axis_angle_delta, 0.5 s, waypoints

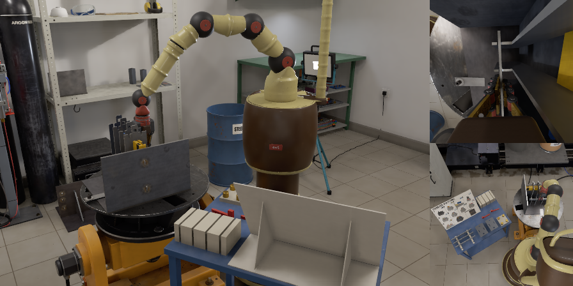R 368 -584 751, 0 -1 -100, 73 -69 1, 4. Base. Camera 1953 131 1439, -91 -22 -34, -23 97 -1

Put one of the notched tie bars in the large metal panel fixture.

position: -0.1 0.1 -0.2; rotation: 0.98 0.04 0.19 0.1; gripper: 2.2
base: 0.0 0.0 0.0
